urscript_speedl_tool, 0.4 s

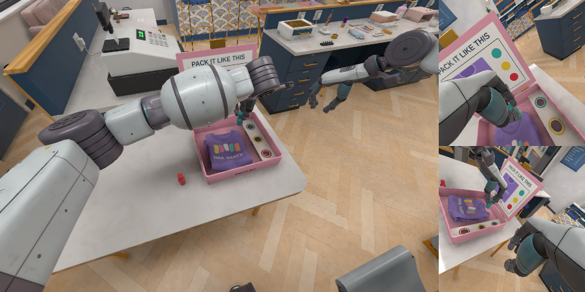R 387 407 515, 0 100 0, -76 1 64, 25, tips 21 35 154, 30 81 155, 6 81 154. L 94 457 527, -1 100 1, 28 1 -96, 10, tips 22 -43 153, 30 -72 154, 5 -75 155. Base. Head -20 52. Camera 620, 0 79 62, 100 0 0

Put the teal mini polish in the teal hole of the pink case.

speedl(in_tool([0.000, 0.000, 0.000, 0.00, 0.00, 0.00]), a=5) # right
rq_move(201) # right
set_thumb([0.000, 0.000, 0.000]) # right
set_index([0.000, 0.000, 0.000]) # right
set_middle([0.000, 0.000, 0.000]) # right
speedl(in_tool([0.109, -0.054, 0.025, 0.00, 0.00, -0.11]), a=5) # left
rq_move(255) # left
set_thumb([0.000, 0.000, 0.000]) # left
set_index([0.000, 0.000, 0.000]) # left
set_middle([0.000, 0.000, 0.000]) # left
set_base([0.000, 0.000, 0.000])
set_head([0.00, 0.00])
